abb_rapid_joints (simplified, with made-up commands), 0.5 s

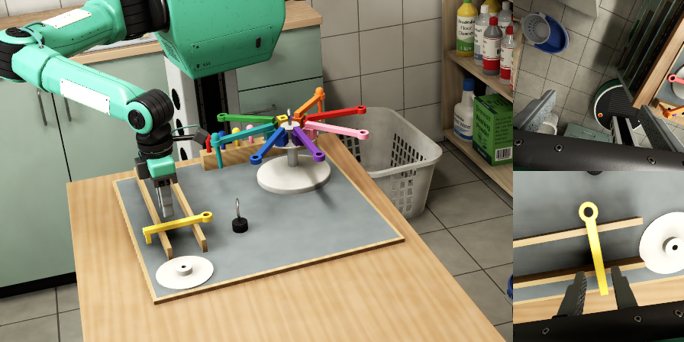R joints 100 54 -109 86 -83 79 129, 649 -394 952, 1 0 -100, 99 -15 1, 33. L joints 131 52 -108 91 -65 104 -142, 568 347 1239, 0 0 -100, 0 -100 0, 110. Torso joints 626. Base. Camera 2109 -819 1794, -81 35 -46, 44 89 -9
T_ROB_R: MoveAbsJ [100.2,54.1,-108.7,86.0,-83.5,79.2,129.3], v10, fine, tool0;
T_ROB_R: g_MoveTo 32.9;
T_ROB_L: MoveAbsJ [130.8,52.1,-108.4,91.3,-65.3,103.9,-141.8], v10, fine, tool0;
T_ROB_L: g_MoveTo 110.0;
Set_torso [625.8];
Set_base [0.0,0.0,0.0];

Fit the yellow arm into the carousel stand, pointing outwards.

T_ROB_R: MoveAbsJ [96.6,53.1,-109.4,85.1,-85.3,75.8,129.2], v100, fine, tool0;
T_ROB_R: g_MoveTo 28.9;
Set_base [0.0,0.1,0.0];
